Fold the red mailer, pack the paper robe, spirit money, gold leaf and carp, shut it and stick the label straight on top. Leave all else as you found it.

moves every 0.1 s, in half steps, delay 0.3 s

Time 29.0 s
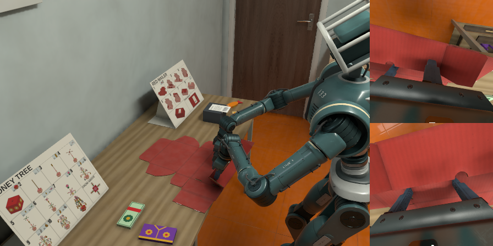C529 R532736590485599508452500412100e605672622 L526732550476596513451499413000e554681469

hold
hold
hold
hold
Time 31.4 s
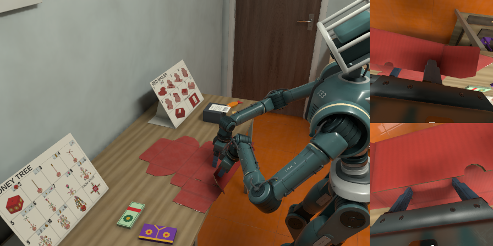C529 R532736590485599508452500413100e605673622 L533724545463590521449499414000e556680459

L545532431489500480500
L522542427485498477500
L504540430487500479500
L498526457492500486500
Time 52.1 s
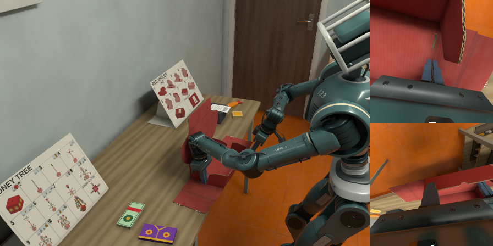C529 R571719578464591519452500412000e620674636 L513737549514599492451500413002e549671494

R450490526
R459492522
R474496513
R494504506
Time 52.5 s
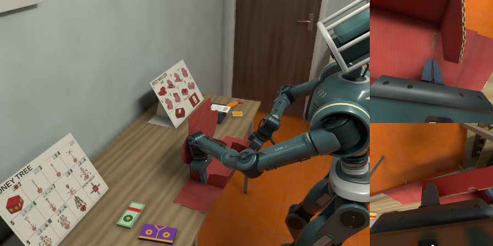C529 R563724583463590520452500413000e620673637 L513737549514599492451500413002e549671494

R531514507498500499500
R563524519494500499500
R569528552486500504500e593482562
R560528584482500508500
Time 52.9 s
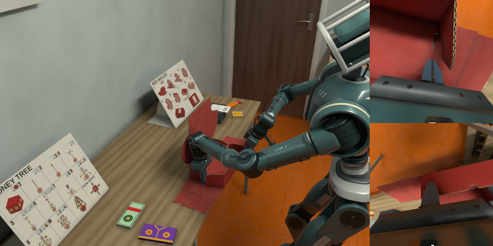C529 R563724585463591520452499413000e622672639 L513737549514599492451500413002e549671494

R554528597480500511500
R555528600478500510500
R554526601478498510500
R549524594481500509500
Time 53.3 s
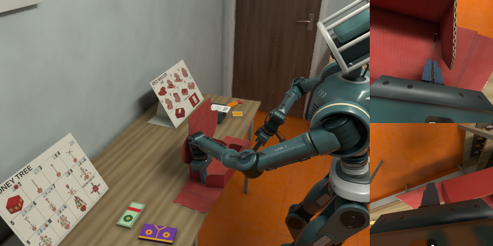C529 R578730601458590509452486414000e648665653 L513737549514599492451500413002e549671494

R528514558490500506500
R506506517496500502500
R496504502
hold
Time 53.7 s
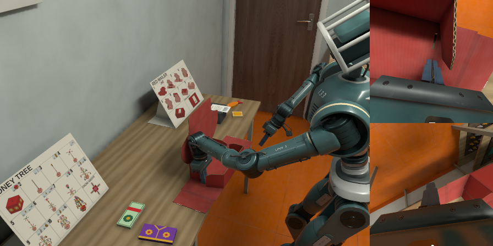C529 R589734619451587497454471416000e670651658 L513737549514599492451500413002e549671494

R495506501502500501540
R492528509508504510540
R489550519515508518540
R487558522518508525540e499544486
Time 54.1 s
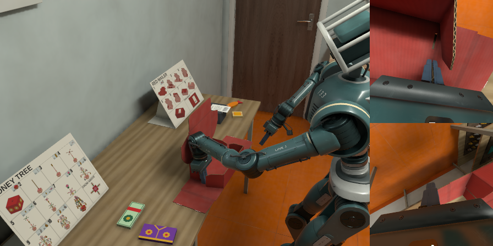C529 R589734619450587497454471416000e671651658 L513737549514599492451500413002e549671494

R483552520518508525534e496546484
R473532521511506516500
R461512523505502508500
R454502524
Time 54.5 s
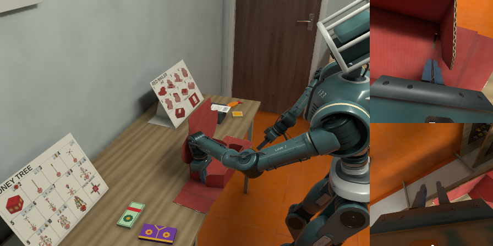C529 R586745624437577511453474416034e670661655 L513737549514599492451500413002e549671494

R456498523502500501500
R472478516499502502500
R488456505
R493444500495500501500
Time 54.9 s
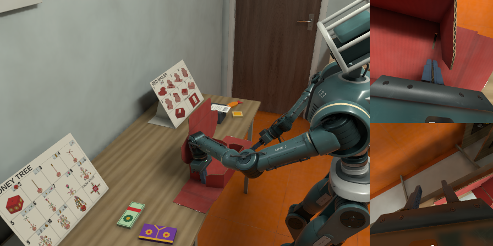C529 R578746629434574514454474415050e666663654 L513737549514599492451500413002e549671494

R492444498491498499500
R484444491483496497500 L508542486
R478444482473494495500 L508542486492502493500
R475446476467492492500
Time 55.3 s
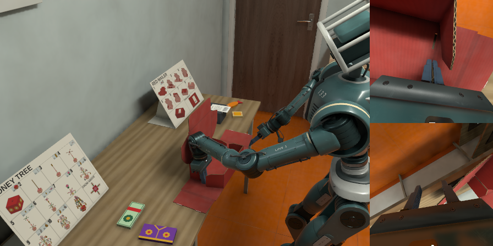C529 R577735629433574510454470416050e669657656 L513737549515599493451501413002e549671494

R472450472466490491500
R469462470467486490500e473468510
R469474470468484488500e464472509
R466478471468484488500
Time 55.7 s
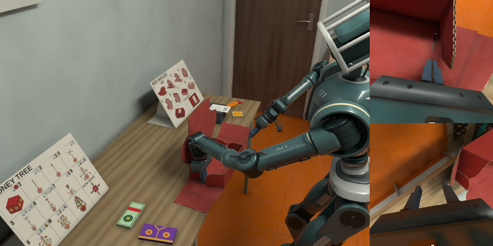C529 R573723623437577489458454422050e668649659 L513737550515599493451502413002e549671494

R466482471468484488500
R465484465470484487500
R460484458471480486500
R453486449471480486500
